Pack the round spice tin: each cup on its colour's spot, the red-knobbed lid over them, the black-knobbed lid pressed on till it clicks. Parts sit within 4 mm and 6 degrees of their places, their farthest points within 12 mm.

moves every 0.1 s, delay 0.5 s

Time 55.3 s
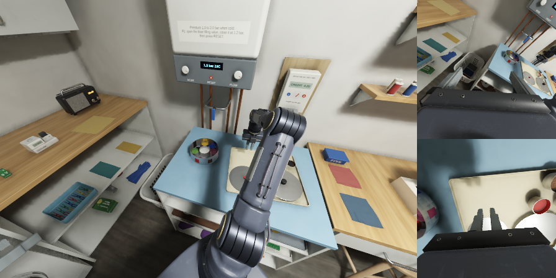C541 R567655401500600500598500482015e556561332 L387602273514541590593465502110e438539186 E459541

R533510488500498499497e516510497
R523510491500498500500e513509498
R516508493
R511506495
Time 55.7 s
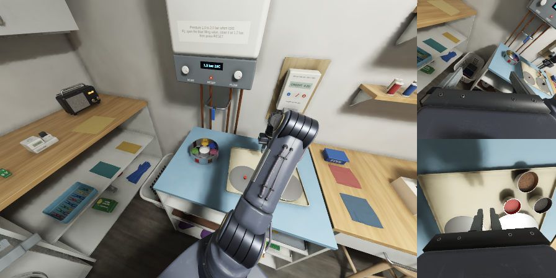C541 R589657394499600500599501485015e562563329 L387602273514541590593465502110e437539186 E459541

R506504497
R503501498
hold
hold
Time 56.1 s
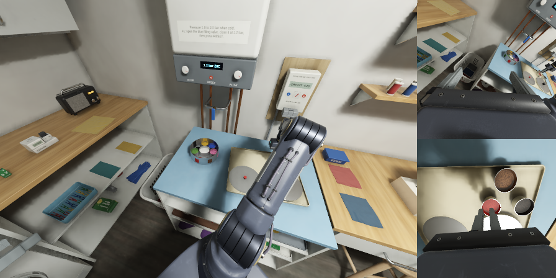C541 R600661390499600500599501488012e568566329 L387602273514541590594465502110e437539186 E459541

hold
hold
hold
R499499500
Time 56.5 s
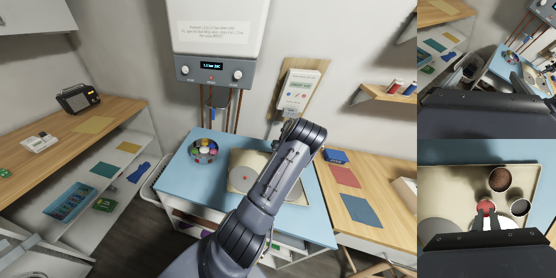C541 R602663389500600500599500488012e569567329 L387602273514541590594465502110e437539186 E459541

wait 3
R499503499
R498508499
R498513499
R499514499
R499511499
R500506500500500499516
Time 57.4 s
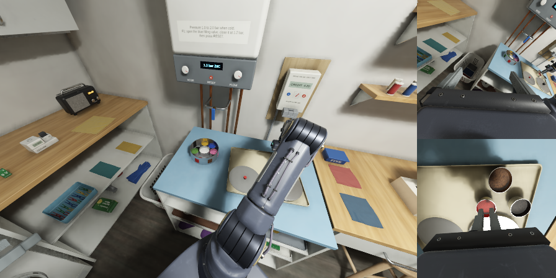C541 R602663389500600500599500488012e569567329 L387602273514541590594465502110e437539186 E459541

R500503499
R499501499
hold
hold
